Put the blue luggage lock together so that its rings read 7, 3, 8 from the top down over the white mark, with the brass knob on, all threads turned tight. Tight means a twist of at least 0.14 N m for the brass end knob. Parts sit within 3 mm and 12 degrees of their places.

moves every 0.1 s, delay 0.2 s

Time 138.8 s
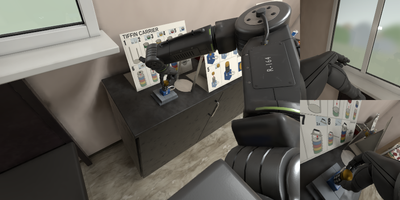C546 R518605381500600500571500570029t513519604i520560605m505560605r492533550l482533546e562529331 L384499243492546588594534491081t513510603i518411604m503411605r489410602l476412586e404538146 E468546

R501500499500479500500r500500502e516499494
R501500499500456500500l500500503e540511488 Le503498498
R501500499499437500500r500500502e563531481
R500500498500428501500e570549476
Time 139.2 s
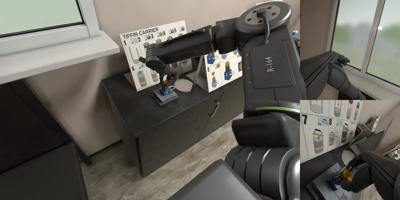C546 R518605381500600500567500574032t513518604i520561605m505562605r492533551l482533546e563529330 L384499243492546588594534491081t513510603i518411604m503411605r489410602l476412586e404538146 E468546

R502499499501426501500r500500502l500500501e565554472
R504498501502425501500
R504497501502427501500
R503497501502430501500r500500501l501500501
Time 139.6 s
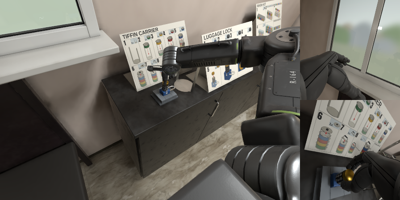C546 R517606380500600497500503600032t513518604i520561605m505562606r492533554l482533549e582541324 L384499243492546588594534491081t513510603i518411604m503411605r489410602l476412586e404538146 E468546

R502497501502433502500
R501497502502433503500
R500497502501442503500t500505500i500495500m500495500
R499497501501461503500
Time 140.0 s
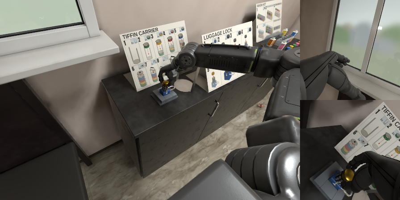C546 R518606380503600498428503569032t513518604i520561605m505562605r492533555l482533550e591548319 L384499243492546588594534491081t513510603i518411604m503411605r489410602l476412586e404538146 E468546

Ri500495500m500495500
Rt500499500i500501500m500494500
R500499499500508500500t500506499i499497499m500497499
R501499499500530500500t500514496i499494498m500495497r500500498l500500498
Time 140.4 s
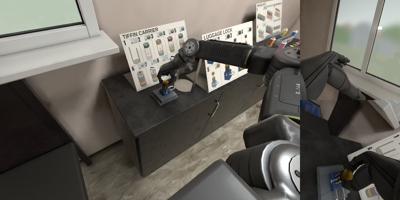C546 R518605381500600500403501525025t513520605i520558606m505557606r492533555l483533550e587549321 L384499243492546588594534491081t513510603i518411604m503411605r489410602l476412586e404538145 E468546

R501500499500549500500
R500499498501560500500t501513497i499494499r500500497l500500498
R499498498501564501500t502514496i499492498m500493497l500500498
R499498499502568501500t503515496i499491498m500491497r500500498
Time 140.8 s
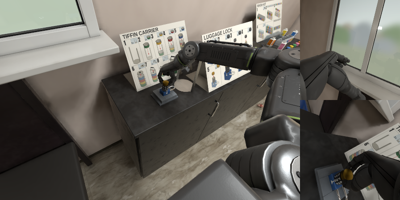C546 R519605381502600499412502548023t512522604i520557605m505557605r492533554l482533549e590548319 L384499243492546588594534491081t513510603i518411604m503411605r489410602l476412586e405538145 E468546

R499498500502572501500t504516496r500500498l501500498
R499498500502575500500r500500498e466488524
R499498500502576500500r500500498l500500498e454483529
R498499499502573499500e440462529
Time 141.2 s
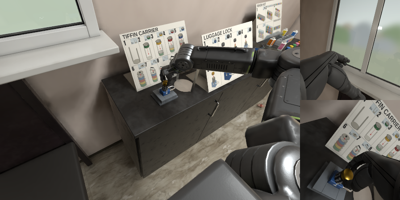C546 R518605381501600498467502595022t511523604i520557605m505557605r492533551l482533546e589548320 L384499243492546588594534491081t513510603i518411604m503411605r489410602l476412586e404538146 E468546

R499499499501570499500r500500498e427445524
R501498500502555498500t502507498i499496499m500496499r500500499e434446515
R503497500501535498500t501500500i500501500m500500501r500500501l500500501
R503497500501517498500t501499500m500501500
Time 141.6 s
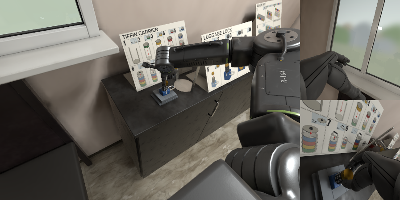C546 R517605381498600499546502589022t511523604i520557605m505557605r492533549l482533545e572538329 L384499243492546588594534491081t513510603i518411604m503411605r489410602l476412586e404538146 E468546

Rt501499500i500502500m500501500
Rt501498500i500502500m500502499
R501499499t501497500i500503500m500503500
Ri500502500m500502500
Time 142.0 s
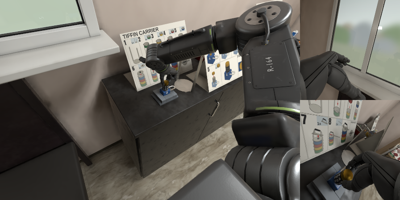C546 R518605381500600500571500571027t511520604i520559605m506559605r492533550l482533545e562529330 L384499243492546588594534491081t513510603i518411604m503411605r489410602l476412586e404538146 E468546

hold
Rr500500503l500500501
Rl500500503
R501499499500487500500
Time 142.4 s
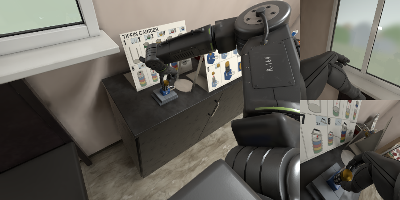C546 R518605381500600500571500570032t512518604i520561605m506561605r492533550l482533546e562529331 L384499243492546588594534491081t513510603i518411604m503411605r489410602l476412586e404538146 E468546

R501500499500467500500t501500500r499501503l500500503
R501500499500449500500e549518486
R500500499500438501500e561534481
R500499499500435501500r500500501e563547477
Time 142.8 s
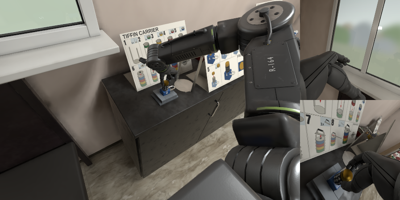C546 R518605381500600500562500579032t512517604i520561605m506561605r492533553l482533549e565529330 L384499243492546588594534491081t513510603i518411604m503411605r489410602l476412586e405538146 E468546

R502499500501434501500e557549474
R504498500501434500500
R504498501502434501500m500499500
R502497501502446502500t500505500i500495500
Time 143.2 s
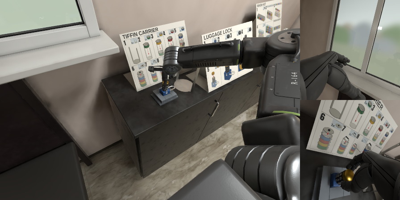C546 R517605381500600498496502600032t513517604i520561605m506562605r492534555l482533550e583542323 L384499243492546588594534491081t513510603i518411604m503411605r489410602l476412586e404538146 E468546

R501497501502467502500
R501498501i500495500
Rt500501500i499500500
R501499499500510500500t500507498i499497499m500496499r500500499
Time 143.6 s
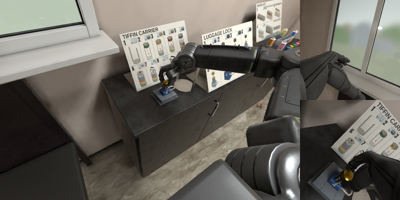C546 R518605381501600499439501579027t513520604i520558605m506561605r492534555l482533550e591547318 L384499243492546588594534491081t513510603i518411604m503411605r489410602l476412586e404538146 E468546

R501499499500528500500t501514496i499494498m500493498r500500497l501500498
R500499499500544500500t501517495i499491498m499492498
R500499500501553500500i499491498m499493498l501500498
R500498500502557500500t502516496i499491498m500492498r500500498l500500498e475489518
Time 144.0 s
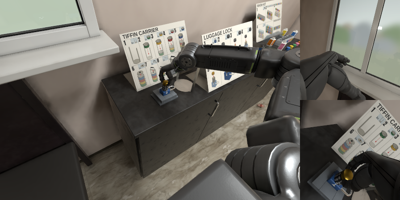C546 R518605381501600499444501583024t513522604i520557605m506559605r492534554l482533549e591547318 L384499243492546588594534491081t513510603i518411604m503411605r489410602l476412586e404538146 E468546

R500498500502558500500r500500498
R500498499501558500500r500500498l500500498e462487523
R499500499500557500500e450470523
R500499499501546500500t501508498i499496499m500497499e453463517
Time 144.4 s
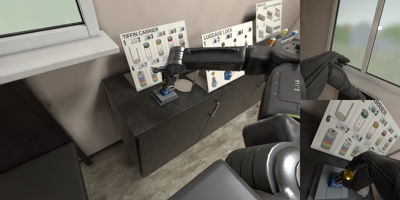C546 R518605381500600499501501600022t512523604i520556605m506558605r492533551l482533547e584545323 L384499243492546588594534491081t513510603i518411604m503411605r489410602l476412586e404538146 E468546

R502498500501530499500t500499500i500501500m499500500r500500501l500500501
Rm500501500
R502498499t501499500i500502500m500502500
Rt501499500i500502500m500502500
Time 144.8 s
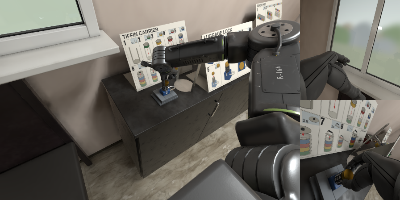C546 R518605381499600500552500585024t511522604i520557605m506559605r492533551l482533546e571536329 L384499243492546588594534491081t513510603i518411604m503411605r489410602l476412586e404538146 E468546

Rt501498500i500503500m500503500
Rm500501500
hold
R500499499500495500500t500499500r500500501l500500501
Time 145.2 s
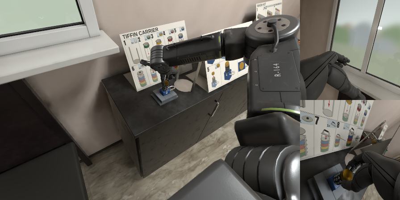C546 R518605381500600500556500583030t512519604i521560605m506562605r492533551l482533547e569535330 L384499243492546588594534491081t513510603i518411604m503411605r489410602l476412586e404538146 E468546

R501500499500477500500t500499500r500500502
R501500499500458500500t500499500i499500500l500500501
R501500499500443500500r500500502l500500501e549528479
R501499499500437501500l500500501e551535475 Le503498498
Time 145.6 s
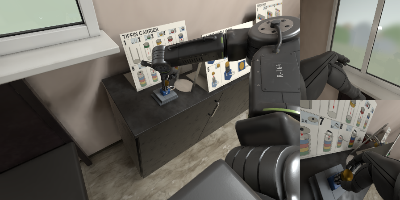C546 R518605381500600500545500589031t512518604i521561605m506562605r492533553l482533547e571535329 L384499243492546588594534491081t513510603i518411604m503411605r489410602l476412586e404538146 E468546

R502499500501435501500l501500501
R503498500501434501500r500500501l501500501
R502498500501434501500l500500501
R501498500501434501500l500500501
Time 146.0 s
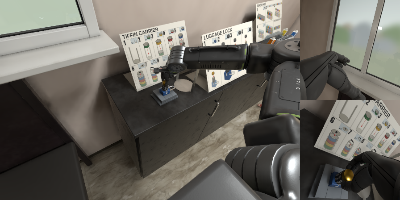C546 R518605381501600498478502597032t512518604i520561605m506562605r492533554l482533549e585544322 L384499243492546588594534491081t513510603i518411604m503411605r489410602l476412586e404538146 E468546

R500498501501434502500
R500497502502439503500t500503500i500497500
R499497501502457503500t500505500i500495500
R499497500502476503500i500495500
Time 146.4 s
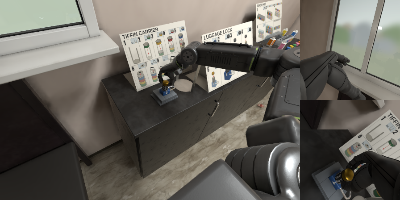C546 R518605381502600498418503557032t512518604i520561605m506562605r492533555l482533550e590547319 L384499243492546588594534491081t513510603i518411604m503411605r489410602l476412586e404537146 E468546

Rt500502500i500495500
R500499499500500501500t500505499i500498499m500497499
R501500499500516500500t501512497i499495498m500494498r500501498l500500499
R501500499500527499500t501519495i499493498m499492498r500500497l501500498
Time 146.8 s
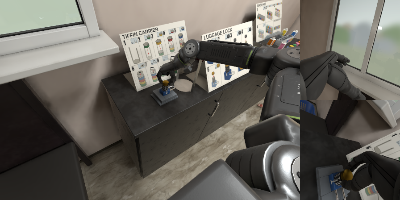C546 R518605381500600500405500531027t513520605i520557606m506562605r492533555l482533550e588548321 L384499243492546588594534491081t513510603i518411604m503411605r489410602l476412586e405537145 E468546

R500499499500525500500i499492498
Ri499490498m500493498r500500498l501500498
R500498500t503516495m500492497r500500498l500500498
Rr500500498l500500498
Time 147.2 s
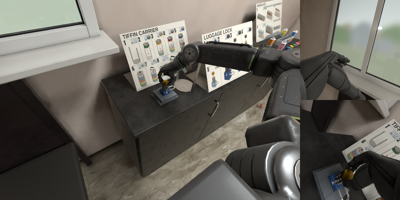C546 R518605381500600500415500552022t511523604i520557605m505559605r492533552l483533548e590548319 L384499243492546588594534491081t513510603i518411604m503411605r489410602l476412586e405537146 E468546

Rr500500498l500500498
hold
R500498499501504500500t505526490i497486495m499488496r500501498l500501498
R500498499501510500500t505529487i497484494m499486494
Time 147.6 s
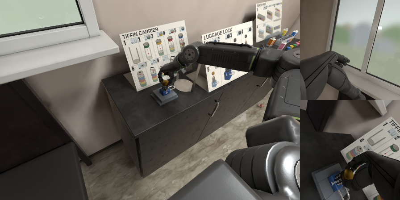C546 R518605381500600500416500555022t511523604i521556605m505559604r492533550l482533545e590548319 L384499243492546588594534491081t513510603i518411604m503411605r489410602l476412586e405537145 E468546

R500498498500515500500t505530487i497483494m500485494
R499498498500517500500t505530487i498483494r499501499l500501499
R500498499500518500500
R500498499501519500500
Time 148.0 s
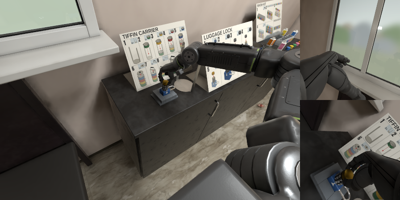C546 R518605381500600500423500563021t512524604i519556605m505558604r492534548l482534544e591548318 L384499243492546588594534491081t513510603i518411604m503411605r489410602l476412586e405537145 E468546

R500498499501519500500
R500498499501519500500r500501499
R500498499500519500500
R500498499500519501500
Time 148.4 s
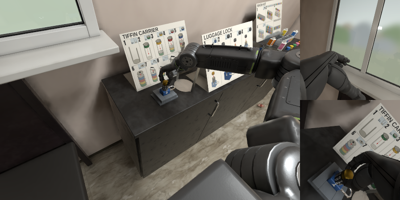C546 R518605381500600500438500578021t512524604i520556605m506558605r491535548l482535543e591548318 L384499243492546588594534491081t513510603i518411604m503411605r489410602l476412586e405537145 E468546

R499498499500519501500
R500498499500519500500
R500498499500519500500
R500498500500519500500e492495506
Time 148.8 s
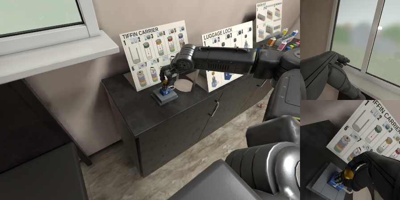C546 R518605381500600500456500590021t511524604i520556605m506558605r491536547l482535543e591548318 L384499243492546588594534491081t513510603i518411604m503411605r489410602l476412586e405537145 E468546

R500498500501519500500t507530486
R500498499501519500500
R500498499500519500500
R500498499500519500500
